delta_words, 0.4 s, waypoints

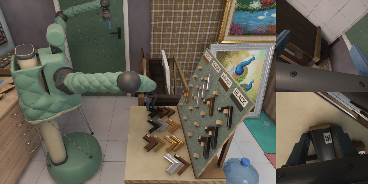R 91 934 1227, 0 100 0, 72 0 69, 48. L -302 449 1906, 0 100 0, -47 0 88, 110. Base. Camera 1689, 0 54 84, 100 1 0

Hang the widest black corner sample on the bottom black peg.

R near 1 tipaway 0 close 23 L right 0 B500500500
